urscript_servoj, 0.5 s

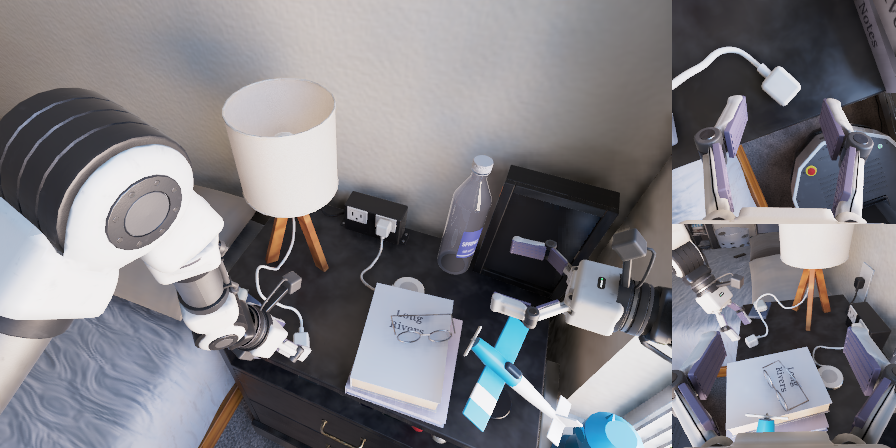R joints 126 14 85 75 -81 42, 636 -140 290, 9 98 -15, 100 -10 -2, 96. L joints 130 -14 125 -31 27 22, 526 155 64, 42 -17 -89, -38 -92 0, 63. Torso joints 579. Camera 253 -79 734, 62 30 -73, 41 -91 -3
servoj([2.1914, 0.2443, 1.4773, 1.3024, -1.4179, 0.7323]) # right
rq_move(0) # right
servoj([2.2687, -0.2481, 2.1816, -0.5402, 0.4627, 0.3852]) # left
rq_move(89) # left
set_torso([0.579])

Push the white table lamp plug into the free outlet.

servoj([2.1915, 0.2446, 1.4783, 1.3023, -1.4176, 0.7311]) # right
servoj([2.1655, -0.2518, 2.0949, -0.4765, 0.4647, 0.3325]) # left
